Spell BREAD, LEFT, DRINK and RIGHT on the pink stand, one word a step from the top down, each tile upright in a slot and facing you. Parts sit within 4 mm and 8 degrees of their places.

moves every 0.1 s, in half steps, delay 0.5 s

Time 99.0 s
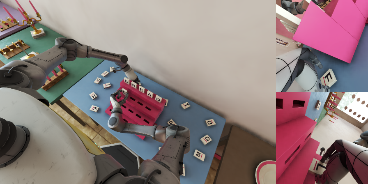C556 R474681365556512582418493557022t514524634i517574636m507549567r489546560e543648280 L493707404533593517448503585035t513485634i516414636m507453580r489457571e401611390

Rt501517496
Rt501517496
Rt501508499i501491498
R500502497t500499500i500499500
Ri500501500
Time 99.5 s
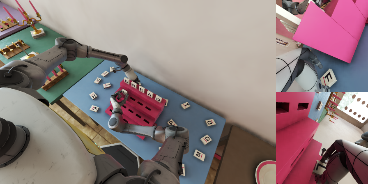C556 R474683365556512582418493557022t514524634i517574636m507549567r489546560e543649280 L493707404533593517448503585035t513485634i516414636m507453580r489457571e401611390

hold
Rt500500499i500501500
R499498493t500499500i500501500
R493496484t499495500i500505500m500500501r500500501
R486494477t499492501i500510500m500499506r500498505
R490486468501502504500t499494500r500497507e503506491
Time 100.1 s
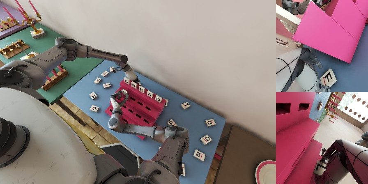C556 R474683365556512582418493557025t514521634i517576636m507549567r489546560e542649280 L493707404533593517448503585035t513485634i516414636m507453580r489457571e401611390

R504476453501506510500t500498500m500500506r500498507e511506480
R528468438503514517500m500500506r500499505e525510457
R558466422506522525500m500499506r500500504e535516433
R580470410509530534500e542518415
R590478409510534538500e539518406
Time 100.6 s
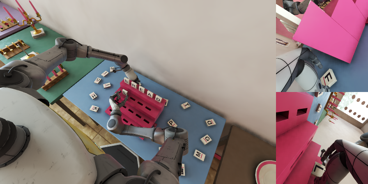C556 R472682360556513582418492557036t513515634i517585636m507548572r489544565e542650278 L493707404533593516448503585035t513485634i516414636m507453580r489457571e401611390

R591486410510536538500e533516401
R591494410512536540500e529512399
R590500409513538541500e523508399
R590508409513540541500e518506397
R589512408514542540500m500500501e514502395
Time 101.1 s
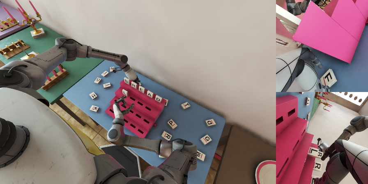C556 R485676343565524572433474569036t513515634i517586636m507547579r489543571e549653265 L494707404533593517448503585035t513485634i516414636m507453580r489457571e401611390

R584516409516542541500e511496398
R583518410517544542500e498496385
R579522412516542541500e489494377
R573524412516542541500e487490386
R569526416517542542500e478486386
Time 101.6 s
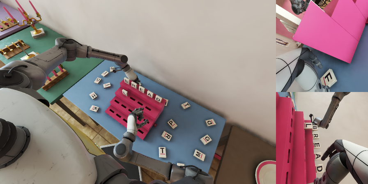C556 R509676319573544552473448581036t513515634i517586636m507547580r489544571e557656239 L494707404533593517448503585035t513485634i516414636m507453580r489457571e401611390

R566526419517542542500e477480395
R562528420517542540500e487474411
R558528422517542540500e494468426
R555530425519542541500e497464432
R552530428520542542500e497462435
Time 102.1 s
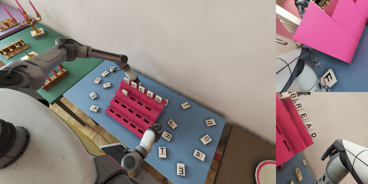C556 R532683294565569532531437572036t513515634i517586636m507547581r489544571e556652203 L494707404533593517448503585035t513485634i516414636m507453580r489457571e401611390

R546530430520540539500e497460441
R543528433520540539500e498456445
R541528436520542539500e500454449
R538528442520542539500
R535528445520540539500
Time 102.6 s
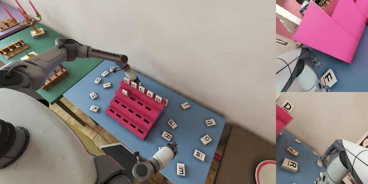C556 R546692274545586524575449542036t513515634i517586636m507547581r489544571e555643182 L494707404533593517448503585035t513485634i516414636m507453580r489457571e401611390

R532530450520538539500
R527528456519534535500
R520524469514526525500
R511522480509516517500
R506516489503510508500
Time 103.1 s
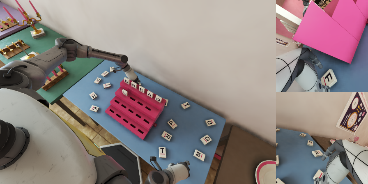C556 R556700258520593529597478503036t513515634i517586636m507547581r489544571e555630168 L494707404533593517448503585035t513485634i516414636m507453580r489457571e401611390

hold
R499500499
hold
hold
hold
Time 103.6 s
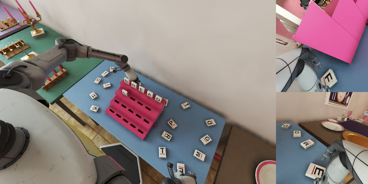C556 R560707251507593537598500481036t513515634i517586636m507547581r489544571e554623162 L494707404533593517448503585035t513485634i516414636m507453580r489457571e401611390

R497498500
R496500501
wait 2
R500498500
hold
R499500499i500498499
R497512500t501504500i500495499
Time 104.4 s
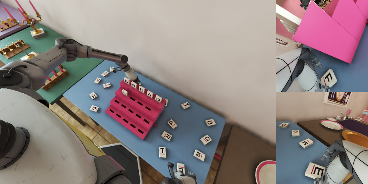C556 R560707251507593537598500481036t513515634i517586636m507547581r489544571e554624163 L494707404533593517448503585035t513485634i516414636m507453580r489457571e401611390

R499526501503498500500t501507500i499492500
R499524501t502510500i500490500
R499514499500500500500t502509500i500496500
R499506499t501507500i500496500
Rt499500500i500496500m500500499
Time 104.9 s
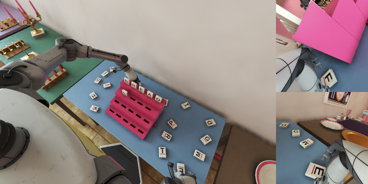C556 R560707251507593537598500481035t513515634i517586636m507547581r489544571e554624163 L494707404533593517448503585035t513485634i516414636m507453580r489457571e401611390

Rt500505499i501489498m500500497r500500498
R499500499t500512497i502483496m500500496r500500497
R499494499t500514497i502483496m500500496r500500497
R497486500t501517496i502482495m500500497r500500497
R493480507499496493500t501517496i502483496m500500497r500500497
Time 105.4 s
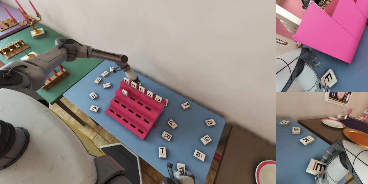C556 R560712252507592537598500482022t514524634i516577636m507547580r489544571e552627163 L494707404533593517448503585035t513485634i516414636m507453580r489457571e401611390

R486476517497490486500t501517496m500500497r500500497
R473474538493480473500t501517497m500500497r500501497
R464472557490472462500t501517496m500500497r500501497
R455472568487466456500t501517496m500500497r500501497e488570552
R454470570487466453500t501517496m500500497r500501497e493564558
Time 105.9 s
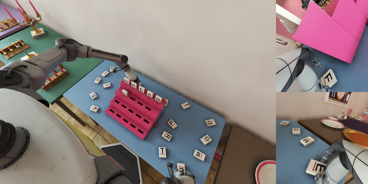C556 R560710252507593537598500482021t514524634i516574635m507547575r489544567e552627163 L494707404533593517448503585035t513485634i516414636m507453580r489457571e401611390

R451464572488464455500t501517496m500501498r500501498e495558562
R450460574487464456500t501517496r500502499e498552562
R448456575486464458500t501517496m500501499e503544565 L499498499
R448454575486462458500t501517496e506538568
R445450575484462459500t501517496e510532569
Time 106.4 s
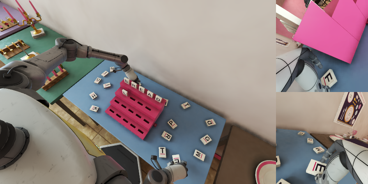C556 R553704264527591533595470505021t514524634i516574635m507547570r489545562e549638170 L494707404533593517448503585035t513485634i516414636m507453580r489457571e401611390

R445448575484462459500t501517496e513528572
R444446577484462459500t501517496e515522573
R442446575483462460500t501517496e517516576
R441448574483462460500t501517496e519512578
R441452574483460460500t501517496e519508578
